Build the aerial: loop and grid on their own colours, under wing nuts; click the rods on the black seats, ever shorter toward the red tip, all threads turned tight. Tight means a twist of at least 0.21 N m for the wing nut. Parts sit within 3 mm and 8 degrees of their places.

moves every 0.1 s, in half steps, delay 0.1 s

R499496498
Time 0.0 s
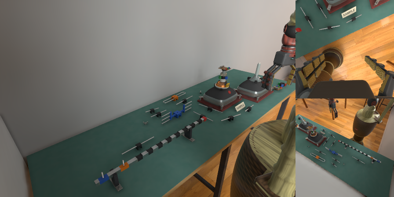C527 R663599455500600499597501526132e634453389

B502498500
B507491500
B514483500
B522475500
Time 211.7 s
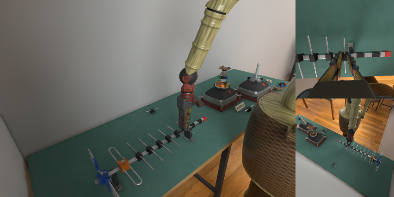C527 R547642441500600500580500560019e585478423

R504510500
R504500500
R504494500
R503492499
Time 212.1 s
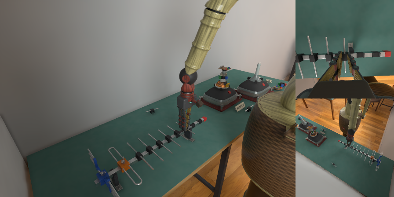C527 R547642441500600500580500560019e586477423

hold
hold
R503492499500500500515
hold
hold
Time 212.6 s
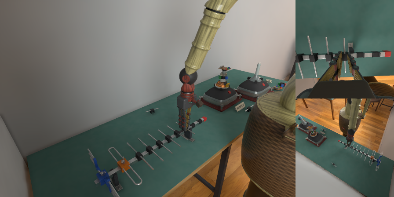C527 R547642441500600500580500560019e586477423

hold
R505496499
hold
hold
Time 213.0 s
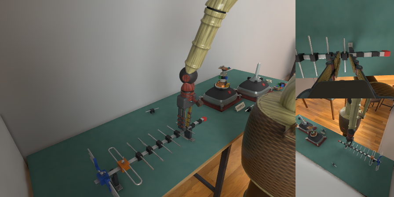C527 R547642441500600500580500560034e586476423

hold
hold
R503488499
R504478500
R511466505500504500500
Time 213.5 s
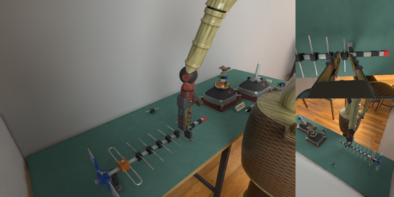C527 R547640441500600500580500560034e587475422

R524460510500508500500
R548468525500516500500
R571484537500524500500
R587496546500530500500
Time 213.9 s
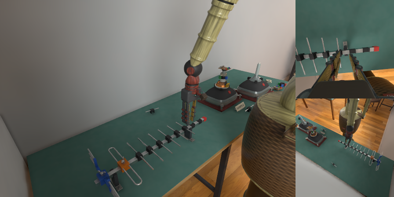C527 R556634446500600499587500550034e595469424

R594498550500534500500
R596498549501534498500
R597498548501534498500
R596498549501534498500
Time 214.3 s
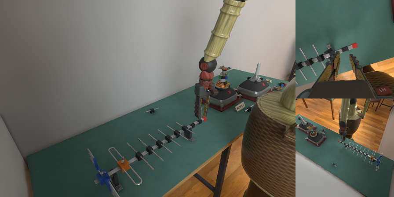C527 R577634457499600499596501526034e606467432

R598498551501534498500
R600498552501534498500
R600498552501536498500
R598498551502536497500
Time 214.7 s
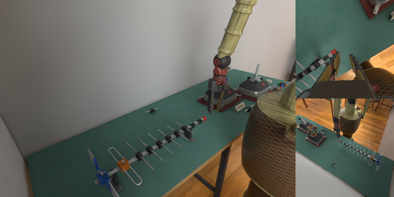C527 R597634469499600499600501500034e618466439

R598498551502534497500
R598498551501534498500
R598498551501534498500
R598498551502534497500
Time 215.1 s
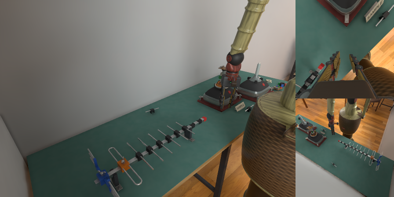C527 R618634480499600499597501474034e631466446

R598498551502534497500
R598502551501536498500
R598508551501536498500
R595520548499534497500
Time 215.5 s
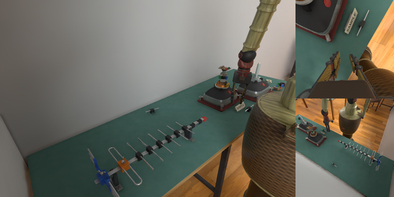C527 R639635491498600499586501450034e644469452

R592530549500532496500
R588540547502532497500
R585546545501530498500
R578544538501528498500
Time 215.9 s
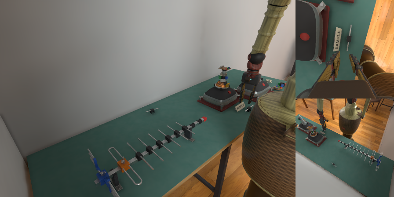C527 R658644501499600499572500430034e655477462

R566536533502524497500
R543522522502516497500
R522510511
R507502504501502498500
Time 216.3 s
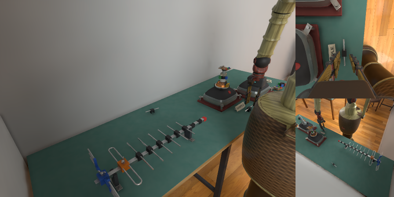C527 R669650507499600499563500422034e662484467

hold
hold
hold
hold
R499498497
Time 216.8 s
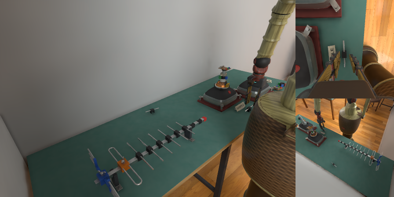C527 R669650507500600499562500422034e662484467

R498498496
hold
hold
hold
R497506498
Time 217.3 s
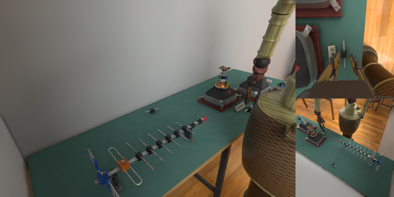C527 R669650507500600499562500422034e662484467

R494516499
R494522499
R498524496502498501476
R500520496
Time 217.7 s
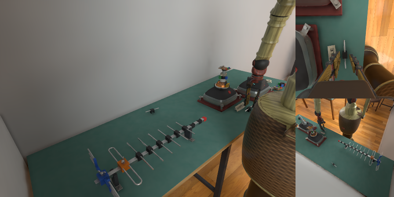C527 R668654507500600499562500422034e662488470

R499512497501500498500
hold
R499498497500500500500
hold
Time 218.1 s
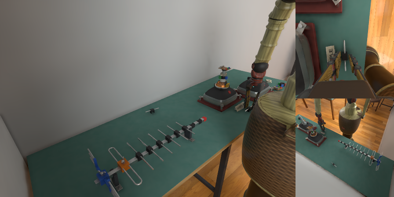C527 R668657507500600500563500422021e662490471

hold
hold
hold
R499488497
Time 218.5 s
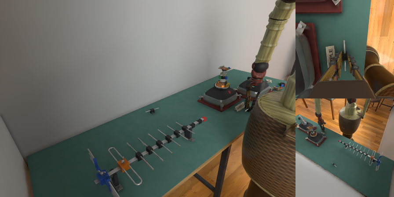C527 R668657507500600500563500422019e662490471

R498474496
R490448494500496500500
R478426486500492500500
R460414478500484500500
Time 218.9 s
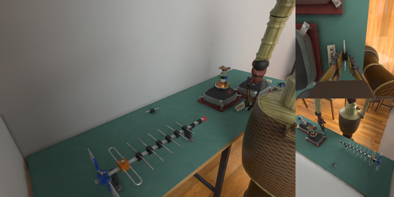C527 R666650506500600500564500423019e659481465

R443416467500478500500
R429428463500472500500
R418444457497468501500
R412468453497464501500
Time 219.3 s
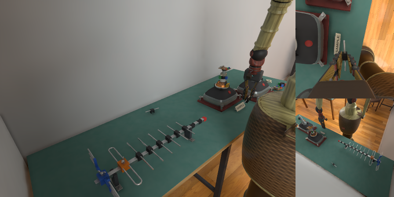C527 R653633499501600501577500436019e650468453

R408486451499464502500
R406496450499462502500
R406498450498462503500
R406498450498462503500
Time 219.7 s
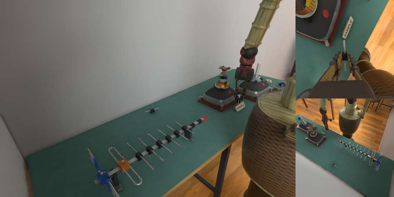C527 R634631489501600500592499460019e638465447

R406498450499464502500
R406498450499464502500
R406498450499462502500
R406498450498462503500
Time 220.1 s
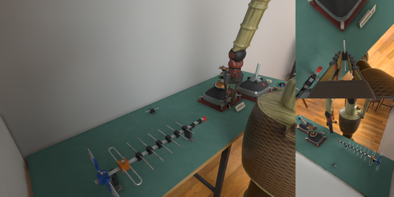C527 R613630479501600500599499487019e626464442

R406498450498462503500
R408498451498462503500
R408498451499462502500
R408498451499464502500
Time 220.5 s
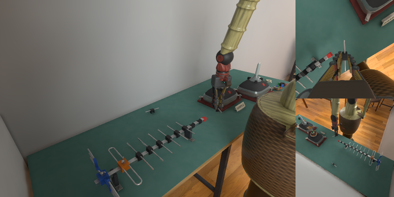C527 R593630468501600500599499515019e615464435

R408498451498464503500
R408500451498462503500
R410500452498462503500
R415502455499466502500
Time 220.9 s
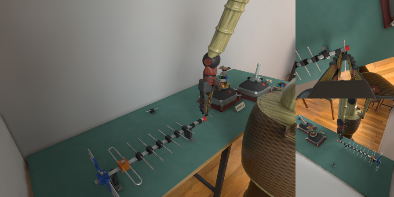C527 R573631458501600501591499542019e604465429

R426510460499470502500
R449516471498478503500
R472520485498488503500
R488516493499494502500
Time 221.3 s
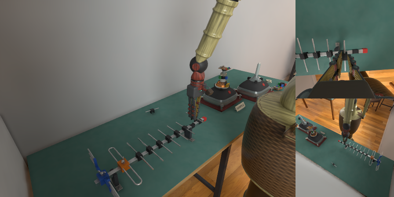C527 R559633450501600500581500559019e596469427

R497508498
hold
hold
hold
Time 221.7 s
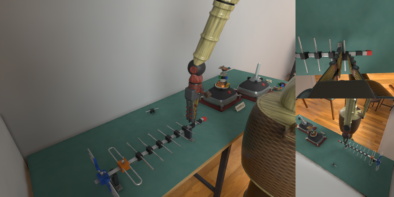C527 R558636450500600500580500560019e595470427

hold
R504498500
R507498500
hold
hold
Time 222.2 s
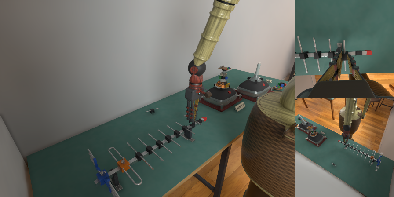C527 R558636450500600500580500560019e595470427

hold
R503504499
R503510499
R504512500
R503512499
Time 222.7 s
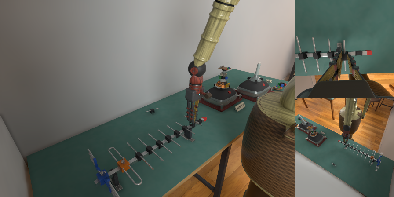C527 R559638450500600500580500560019e593472428

R503514499
R502514501
R502518501
R503520499
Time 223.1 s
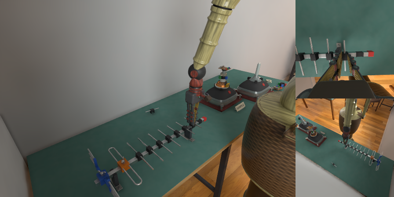C527 R559641450500600500580500560019e591475430

R503520499
R503526499
hold
R503526499
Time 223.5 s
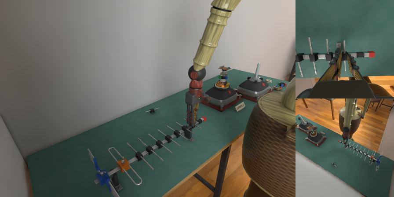C527 R559642450500600500580500560019e591476430

hold
R503526499
R503524499
R503516499
R503508499
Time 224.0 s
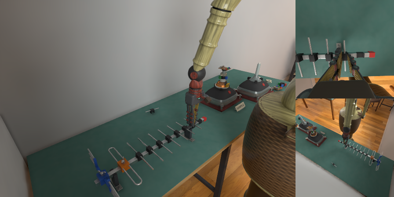C527 R559642450500600500580500560019e591476430

R503500499
R503492499
hold
hold
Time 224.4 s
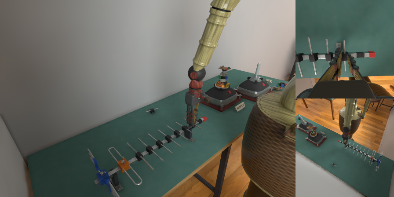C527 R559642450500600500580500560019e591475430

R503492499500500500515
R503490499
hold
hold
R503494499
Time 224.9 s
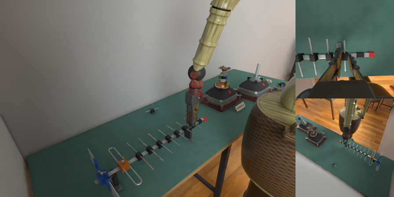C527 R559641450500600500580500560028e592474429

hold
hold
hold
hold
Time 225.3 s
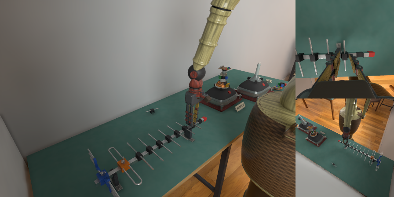C527 R558641450500600500580500560034e592475429

R504488498
R503478499
R499466506500498500500
R492460514500492500500
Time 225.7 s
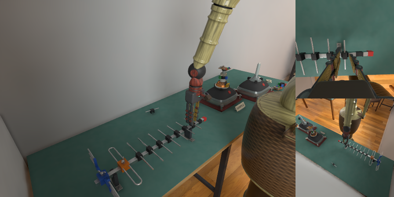C527 R558638450500600500579500561034e594472428

R478470529500482500500
R467486543500474500500
R456496553500468500500
R453498558500466500500
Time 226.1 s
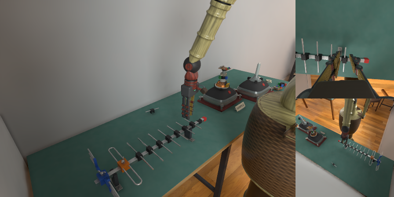C527 R551634459501600499567500574034e592472431

R454496561502464501500
R455496559502464501500
R453494558502464501500
R453496558502464501500
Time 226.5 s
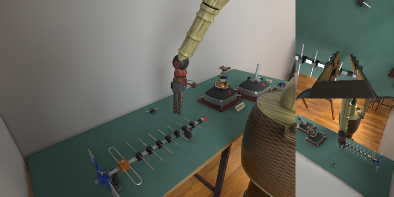C527 R540634472501600499544500590034e588477438

R452496560502462501500
R452498560502462501500
R452496560502464501500
R455496559502464501500
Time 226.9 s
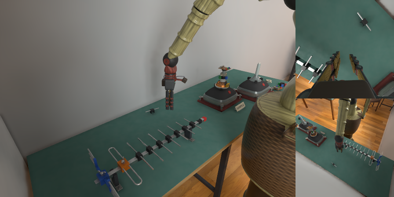C527 R528634486501600500517500599034e582484444

R455498559502464501500
R453502558502464501500
R452514560502464501500
R452526560502464501500
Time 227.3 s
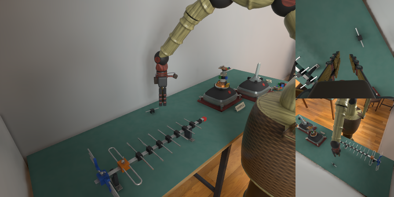C527 R517636499501600500489500599034e577494451

R453542558501464503500
R454550556501464503500
R462548551502470501500
R468540541502476501500
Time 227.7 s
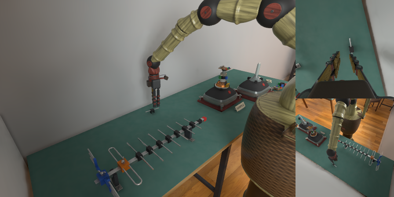C527 R507647511501600499464501593034e570511459

R480524525502484501500
R493510512502492504500
R500498504502496504500
hold
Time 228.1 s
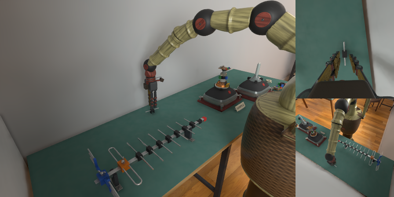C527 R504651515500600500456500590034e569517461

hold
hold
R502506497500502500500
R502516497
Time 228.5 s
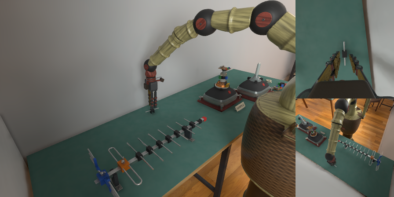C527 R504651515500600500456500590034e569518461

R502522497
R503522499500500500475
R503518499
R503512499
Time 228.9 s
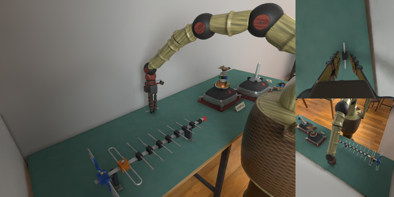C527 R503657515501600500456501590034e568523461

hold
hold
hold
hold
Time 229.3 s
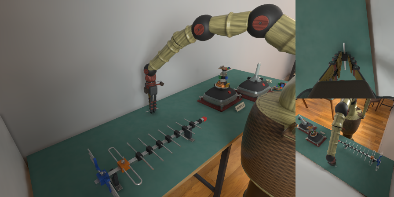C527 R503658515500600500456500590020e568523461

hold
hold
R508488495500502500500
R513474489500506500500
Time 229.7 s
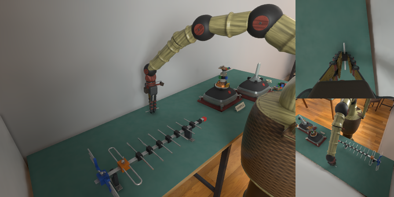C527 R504657515501600500457500590019e568522461

R526448481500514500500
R538424469500522500500
R550412460500526500500
R556414454500530500500
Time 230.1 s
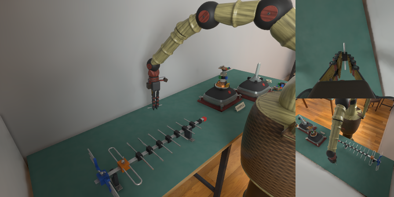C527 R511644509500600501470499595019e573505456

R558426451498534499500
R562440449497536498500
R563464447497538498500
R565484448498538499500
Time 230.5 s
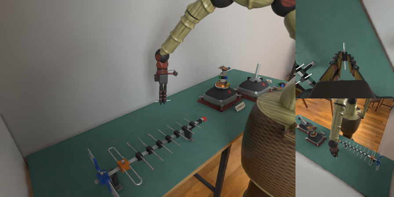C527 R524631498500600500497499600019e582487449

R566496446498536499500
R566496446498536499500
R566496446498538499500
R564496445498538499500
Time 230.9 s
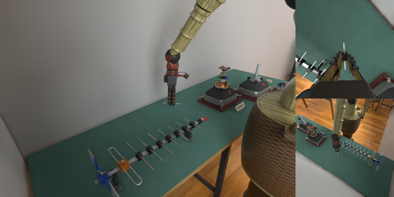C527 R538631486500600500525500597019e589479444

R564496445498536499500
R566498446498536499500
R565498448500538500500
R565498448500538500500
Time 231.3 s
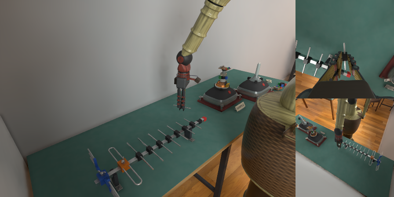C527 R552631474500600500552500586019e595472438

R564496445498536499500
R563498447498536499500
R560502452498534499500
R552508457500530500500
